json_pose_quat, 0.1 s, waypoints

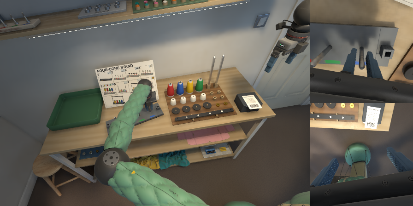R 580 -212 424, 0 0 -100, 0 -100 0, 110. L 922 315 59, 0 0 -100, -21 -98 0, 23. Base. Camera 271 464 855, 64 -19 -75, -39 -91 -11
{"right": {"position": [0.580, -0.212, 0.424], "rotation": [0.000, -1.000, 0.000, 0.001], "gripper": 0.110}, "left": {"position": [0.922, 0.315, 0.059], "rotation": [0.000, 0.994, -0.108, -0.002], "gripper": 0.023}, "base": [0.000, 0.000, 0.000]}

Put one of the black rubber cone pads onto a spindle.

{"right": {"position": [0.580, -0.211, 0.424]}, "left": {"position": [0.922, 0.315, 0.083], "rotation": [-0.001, 0.994, -0.109, -0.001]}, "base": [0.000, -0.001, 0.000]}
